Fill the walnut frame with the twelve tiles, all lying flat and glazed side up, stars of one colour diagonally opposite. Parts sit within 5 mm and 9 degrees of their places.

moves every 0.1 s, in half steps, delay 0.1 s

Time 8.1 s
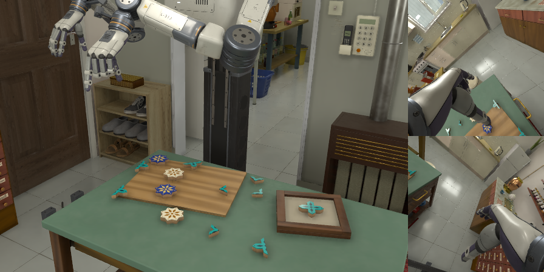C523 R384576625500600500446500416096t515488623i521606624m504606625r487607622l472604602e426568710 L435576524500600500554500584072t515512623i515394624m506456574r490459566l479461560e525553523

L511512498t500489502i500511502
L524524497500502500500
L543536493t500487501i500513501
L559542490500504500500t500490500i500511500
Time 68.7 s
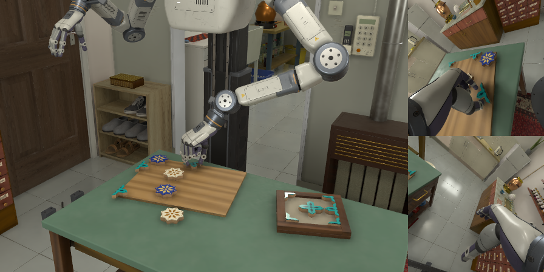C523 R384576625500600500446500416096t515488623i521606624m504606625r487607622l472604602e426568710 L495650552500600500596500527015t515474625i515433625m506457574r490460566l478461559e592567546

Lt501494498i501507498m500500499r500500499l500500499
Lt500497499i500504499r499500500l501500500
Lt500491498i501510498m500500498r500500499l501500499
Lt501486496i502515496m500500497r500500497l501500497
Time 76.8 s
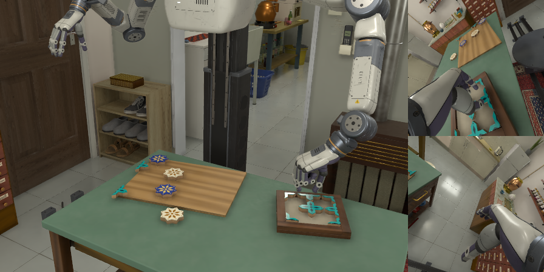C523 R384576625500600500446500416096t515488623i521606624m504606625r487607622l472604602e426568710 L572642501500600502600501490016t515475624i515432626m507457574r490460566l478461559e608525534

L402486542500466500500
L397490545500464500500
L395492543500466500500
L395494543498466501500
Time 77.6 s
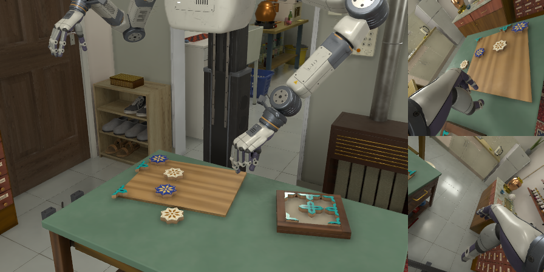C523 R384576625500600500446500416096t515488623i521606624m504606625r487607622l472604602e426568710 L526637521499600501591500542016t515475624i515431626m507457574r490460566l479461559e605532532

L398502540499466498500
L397502542498464501500
L398504544498464501500
L397504545499466498500
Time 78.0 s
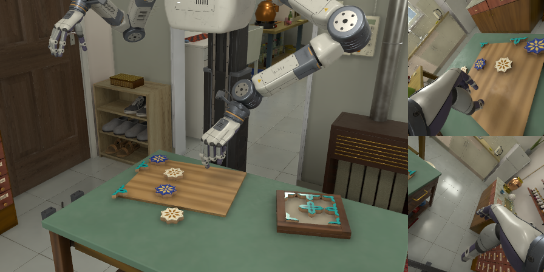C523 R384576625500600500446500416096t515488623i521606624m504606625r487607622l472604602e426568710 L507638528499600501579500562016t515475624i515431626m507457574r490460566l479461559e595544529

L397506542499466498500
L397508542499466498500e388584511
L398510544499466498500e381578519
L397510542499464498500e377572531
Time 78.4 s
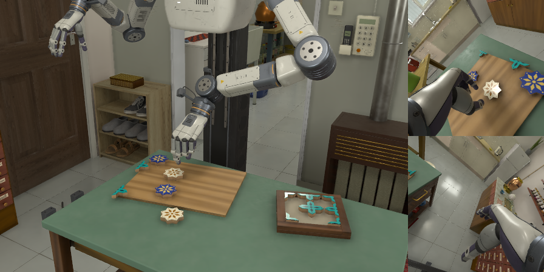C523 R384576625500600500446500416096t515488623i521606624m504606625r487607622l472604602e426568710 L484639538499600501560500580016t515475624i515431626m507457574r490460566l479461559e573562529

L403512541499466498500e385562541
L410514537498470501500e395550546
L428518531498476501500e414538544
L449520523500484500500e438524537
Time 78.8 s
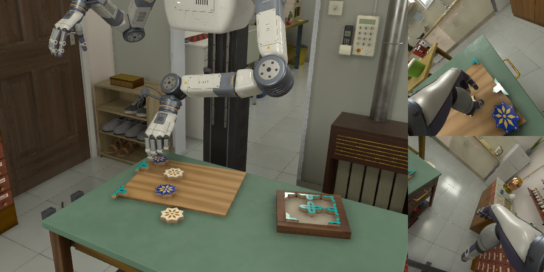C523 R384576625500600500446500416096t515488623i521606624m504606625r487607622l472604602e426568710 L463642547500600500538500592016t515475624i515431626m507457574r490460566l479461559e548576538

L470516513500490500500
hold
hold
hold
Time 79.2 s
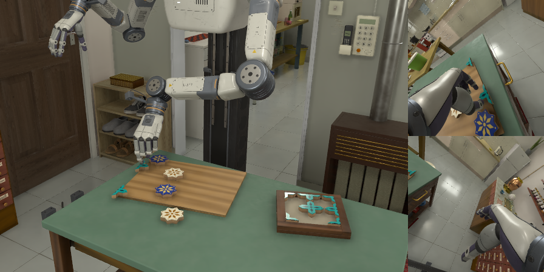C523 R384576625500600500446500416096t515488623i521606624m504606625r487607622l472604602e426568710 L455645550500600500530500595016t515475624i515431626m507457574r490460566l479461559e539580543

L500500500
hold
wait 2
L500516500
L499530498
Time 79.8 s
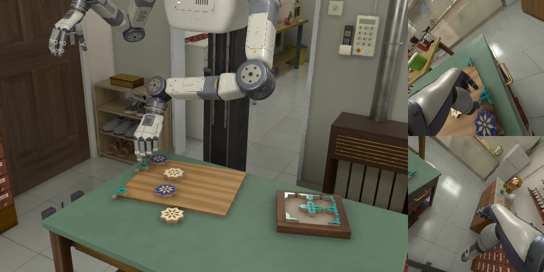C523 R384576625500600500446500416096t515488623i521606624m504606625r487607622l472604602e426568710 L456645550500600500530500595016t515475624i515431626m507457574r490460566l479461559e539580543

L498530501
L500522500
L500512500
hold
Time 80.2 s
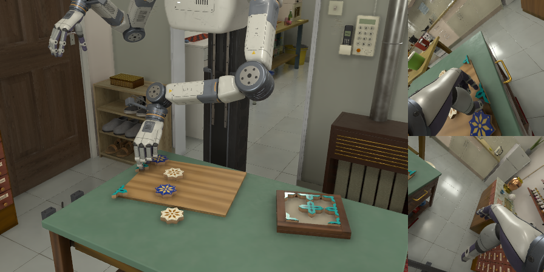C523 R384576625500600500446500416096t515488623i521606624m504606625r487607622l472604602e426568710 L455651550500600500530500595016t515475624i515431626m507457574r490460566l479461559e539581545

L500500500
hold
Lt500494500i500506500
Lt500490500
Lt500495500i500506500
Lt500496500i500506500
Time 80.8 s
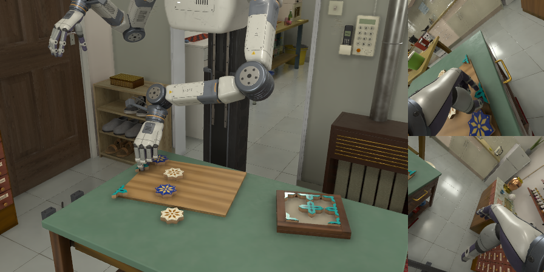C523 R384576625500600500446500416096t515488623i521606624m504606625r487607622l472604602e426568710 L455651550500600500530500595007t515468624i515436626m507457574r490460566l479461559e539581545

Lt500498499i500505499
Lt501491497i502509497m500500498r500500498l500500499
Lt501485495i502514495m500500497r500500497l501500497
Lt502484495i503514495m500500497
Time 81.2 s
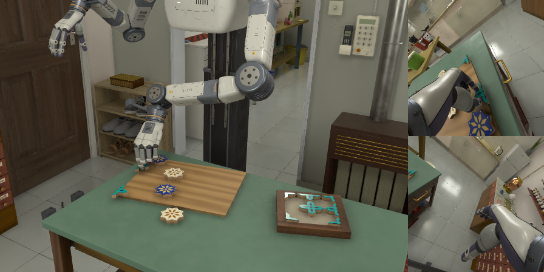C523 R384576625500600500446500416096t515488623i521606624m504606625r487607622l472604602e426568710 L455651550500600500530500595006t515468624i515439626m507457573r490460566l478461559e539581545

Lt501484495i502515495m500500497r500500497l501499497
Lm500500497r500500497
Lm500500497l500500498
Lt502484495m500500497r500500497l500500498
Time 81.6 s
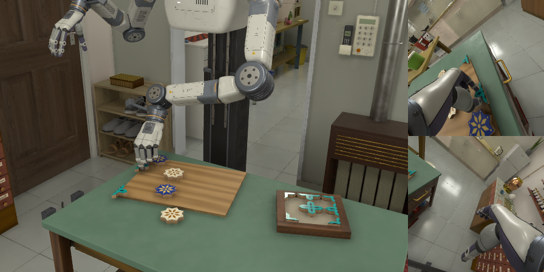C523 R384576625500600500446500416096t515488623i521606624m504606625r487607622l472604602e426568710 L455651550500600500530500595004t515467624i515439625m507457569r490460562l479460555e539581545

hold
L500498500m500500497r500499497l500499498
L500484500
L503468498
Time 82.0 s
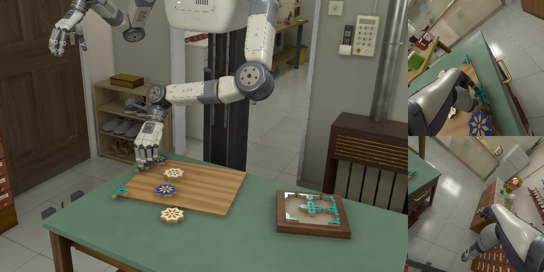C523 R384576625500600500446500416096t515488623i521606624m504606625r487607622l472604602e426568710 L455651550500600500530500595004t515467624i515439625m507456565r490459558l478459553e539581545

L520462486500492500500t502485495m500499498r500499498l500499498e517488481
L542462473499482498500e531488477
L562470459500472500500e547490481
L577480450500466500500r500498499e559492486
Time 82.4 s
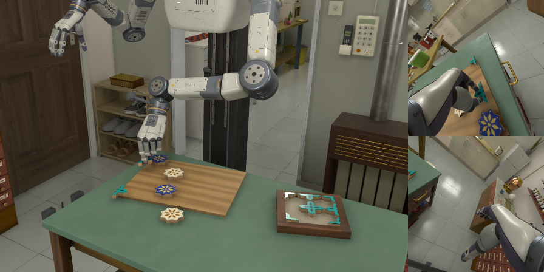C523 R384576625500600500446500416096t515488623i521606624m504606625r487607622l472604602e426568710 L460643547500600500524500597005t515467624i515439625m507456563r490459556l478458551e542579542

L584488446500464500500e563490488
L587492446500462500500e562490491
L585494447499462498500e560488495
L582494447499464498500e558486496
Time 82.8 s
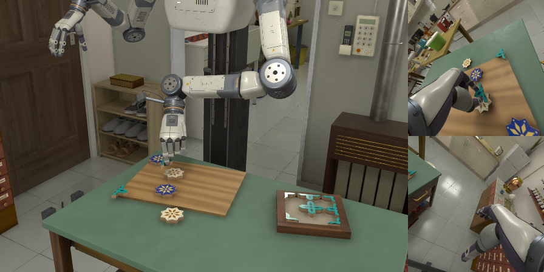C523 R384576625500600500446500416096t515488623i521606624m504606625r487607622l472604602e426568710 L478640536499600500497500600005t515467624i515439625m507455563r490457555l478458551e556577539

L582496447502464499500e558484496
L582496447502464499500e555482495
L582498447500464500500e552480497
L582498447500464500500e550478498
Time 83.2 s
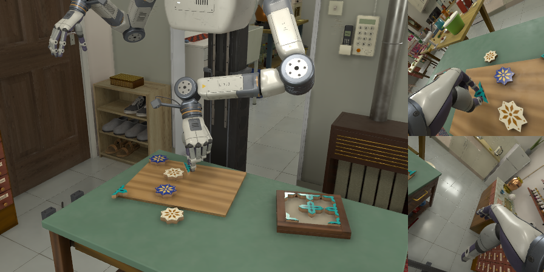C523 R384576625500600500446500416096t515488623i521606624m504606625r487607622l472604602e426568710 L496639524500600500470500595005t515467624i515439625m507455563r490457555l478458551e569573538

L584500446499462498500e548476499
L582500447499462498500e544476500
L584500446500462500500e544476500
L584500446500464500500e542476501
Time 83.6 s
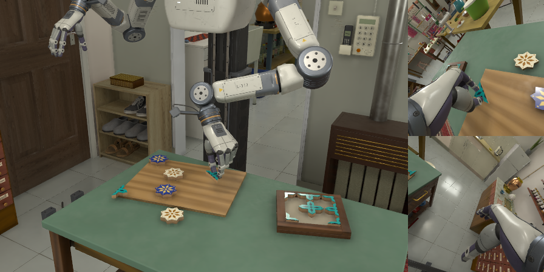C523 R384576625500600500446500416096t515488623i521606624m504606625r487607622l472604602e426568710 L514639513500600500445500583005t515467624i515439625m507455563r490457555l478458551e580568538

L584500446499464498500e537476499
L582502447499464498500e532476499
L582504447500464500500e530478499
L582504447500464500500e527478498
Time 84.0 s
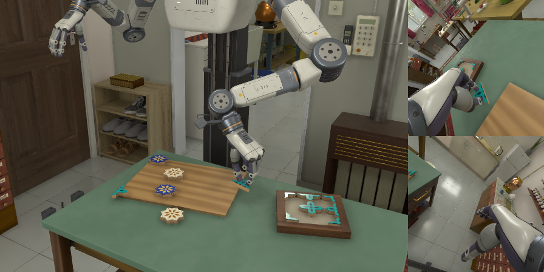C523 R384576625500600500446500416096t515488623i521606624m504606625r487607622l472604602e426568710 L532639501500600500424500565005t515467624i515439625m507455563r490457555l478458551e588563538

L584504446500462500500
L582504447500464500500
L584506446500464500500
L582508447500464500500
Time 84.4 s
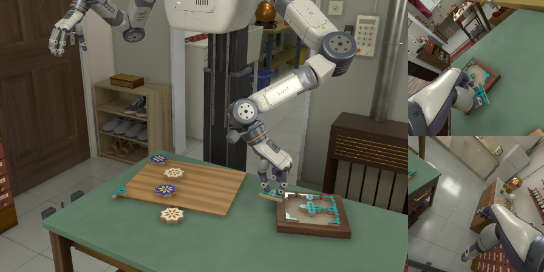C523 R384576625500600500446500416096t515488623i521606624m504606625r487607622l472604602e426568710 L550640489500600500409500542005t515467624i515439625m507455563r490457555l478458551e593559538

L578510451499466498500
L566512459499470498500
L551516468500476500500
L535516477500484500500
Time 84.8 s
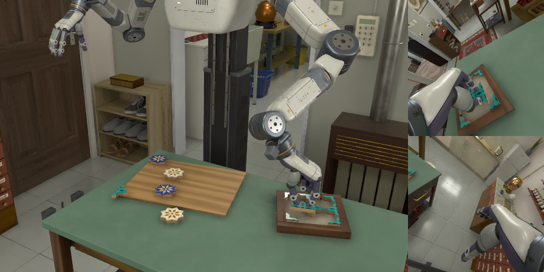C523 R384576625500600500446500416096t515488623i521606624m504606625r487607622l472604602e426568710 L567642479500600500402500518005t515467624i515439625m507455563r490457555l478458551e593558537

L518510487
hold
hold
hold
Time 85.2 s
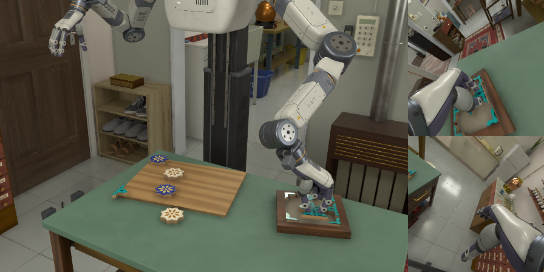C523 R384576625500600500446500416096t515488623i521606624m504606625r487607622l472604602e426568710 L572645476500600500401500510005t515467624i515439625m507455563r490457555l478458551e592559537

hold
hold
hold
L499508503500502500500e499496498
L499516503497504499500
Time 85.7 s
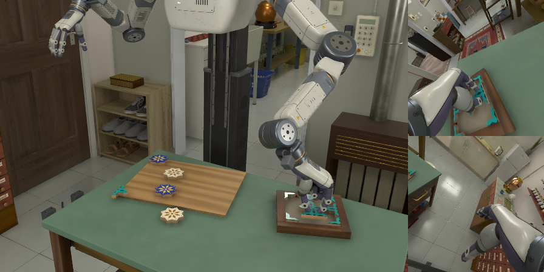C523 R384576625500600500446500416096t515488623i521606624m504606625r487607622l472604602e426568710 L572645476500600500401500511005t515467624i515439625m507455563r490457555l478458551e592559537

L500516500
L500516500498500501500
L501514497
L499510498
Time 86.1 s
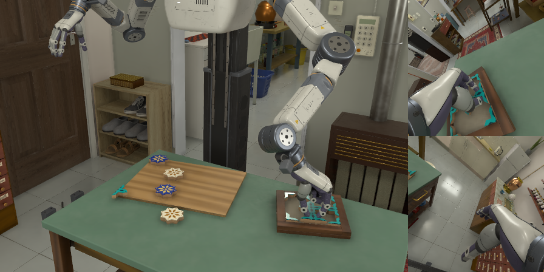C523 R384576625500600500446500416096t515488623i521606624m504606625r487607622l472604602e426568710 L572648476500600499401500512005t515467624i515439625m507455563r490457555l478458551e591560537

hold
hold
L500500500
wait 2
Lt501492498i501508498
Lt500501500i500501500
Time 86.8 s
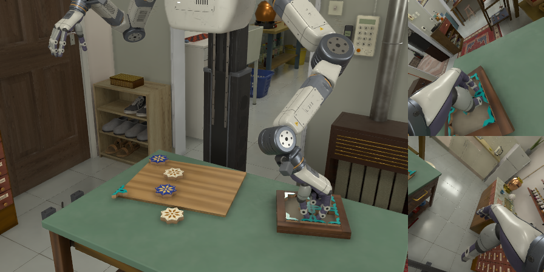C523 R384576625500600500446500416096t515488623i521606624m504606625r487607622l472604602e426568710 L572649476500600498401500512005t515467624i515439626m507455563r490457555l478458551e590560537

Lt500502500i500498500
Lt500504500i500496500
Lt500504500i500496500
Lt500503500m500500501
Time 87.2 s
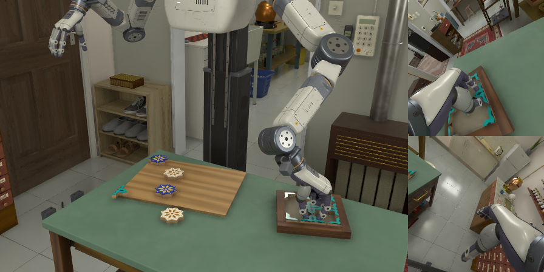C523 R384576625500600500446500416096t515488623i521606624m504606625r487607622l472604602e426568710 L572649476500600498401500512010t515470624i515435626m507455563r490457555l478458551e590561537

Lm500501505r500501502l500501501
Lm500502507r500502506l501502505
Lm499501507r500502504l500502504
Lm499500505r500502507l501501506
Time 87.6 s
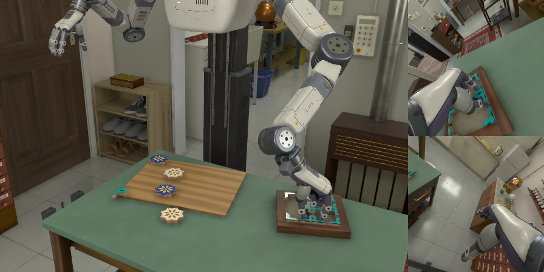C523 R384576625500600500446500416096t515488623i521606624m504606625r487607622l472604602e426568710 L572649476500600498401500512012t515472624i515433626m507457569r490459559l478460554e590560537

Lm499499503
Lm500500502r500500504l501500504
Lm500500502r500500502l500500502
hold
hold
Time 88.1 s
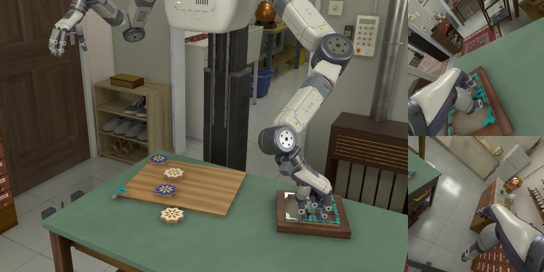C523 R384576625500600500446500416096t515488623i521606624m504606625r487607622l472604602e426568710 L572649476500600498401500512012t515472624i515433626m506457573r490460565l479461559e590560537

L500482500t501512500i500489499
L496464500500502500500t501513500i500488499
L476458507500510500500t500511500
L450460513500520500500
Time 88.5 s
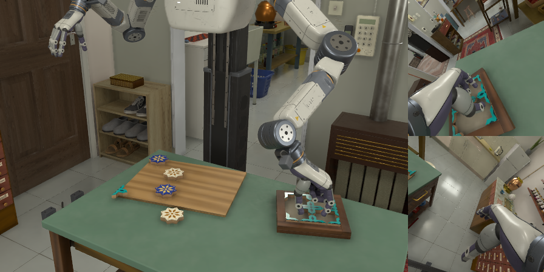C523 R384576625500600500446500416096t515488623i521606624m504606625r487607622l472604602e426568710 L571644476500600498401500514028t515483624i515423625m506457574r490460566l479461559e592559537

L422468521500532500500
L401480526500540500500
L392490529502546499500e476512491
L390494530500546500500e470514488
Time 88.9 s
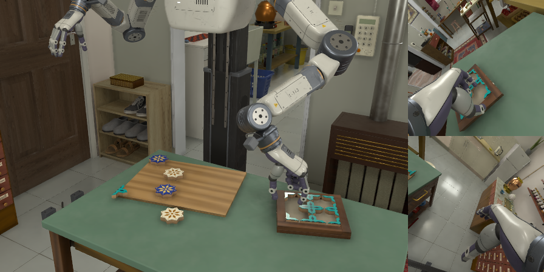C523 R384576625500600500446500416096t515488623i521606624m504606625r487607622l472604602e426568710 L553638481500600498408500538032t515486624i515421625m506457574r490460566l479461559e592558537

L390494530500546500500e466516490
L393496531500544500500
L392498529500544500500
L390500530500546500500
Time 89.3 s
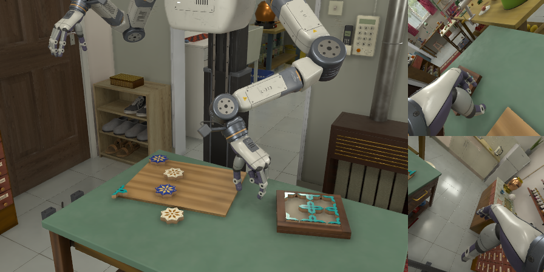C523 R384576625500600500446500416096t515488623i521606624m504606625r487607622l472604602e426568710 L529637487500600499426501567032t515486624i515421625m506457574r490460566l479461559e584562534

L392500529500546500500
L392502529501544502500e447514489
L390502530501544502500e443512487
L392504529500546500500e444512491
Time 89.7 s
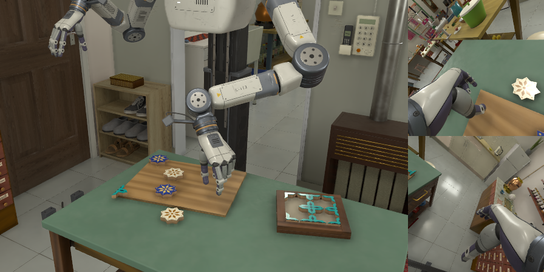C523 R384576625500600500446500416096t515488623i521606624m504606625r487607622l472604602e426568710 L505637493499600499453500588032t515486624i515421625m506457574r490460566l479461559e574566533

L393506531500546500500e441512495
L392504529500544500500e439510495
L392506529500544500500e435510497
L392508529500546500500e434508499
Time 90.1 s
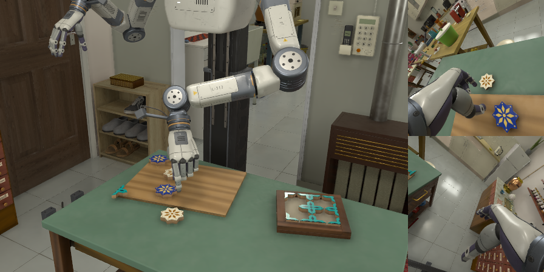C523 R384576625500600500446500416096t515488623i521606624m504606625r487607622l472604602e426568710 L478639501500600500489500599032t515486624i515421625m506457574r490460566l479461559e557569531

L392510529500546500500e433504500
L395510530500544500500e432502503
L402512528501540502500e438502504
L414516523501536502500e441500507
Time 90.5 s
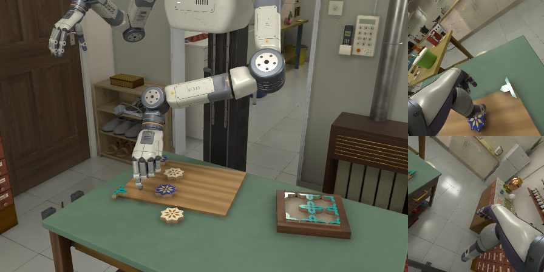C523 R384576625500600500446500416096t515488623i521606624m504606625r487607622l472604602e426568710 L455641507500600500522500597032t515486624i515421625m506457574r490460566l479461559e542570532

L437518519500526500500e454500509
L456518512498518501500
L480512505
hold
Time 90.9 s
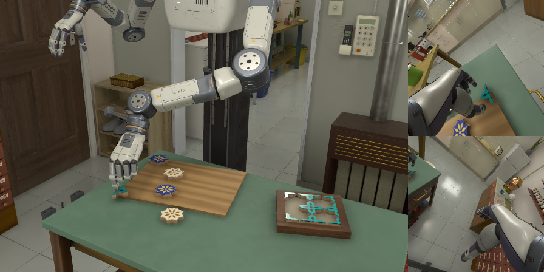C523 R384576625500600500446500416096t515488623i521606624m504606625r487607622l472604602e426568710 L445645510500600500536500593032t515486624i515421625m506457574r490460566l479461559e534570533

L501500502501500502500
hold
hold
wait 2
L502518499t500487500i500511500
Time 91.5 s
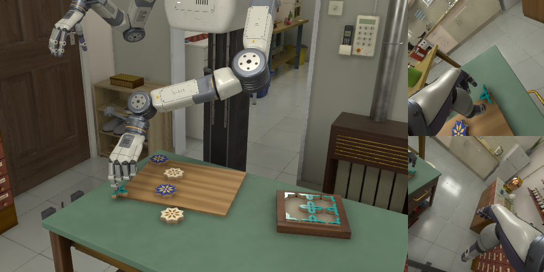C523 R384576625500600500446500416096t515488623i521606624m504606625r487607622l472604602e426568710 L445645510499600500536500593032t515486624i515421625m506457574r490460566l479461559e534570533

L502532499
L500532500t500487500i500511500
L498522501t500489500i500511500
L498512501499500498500t500493500
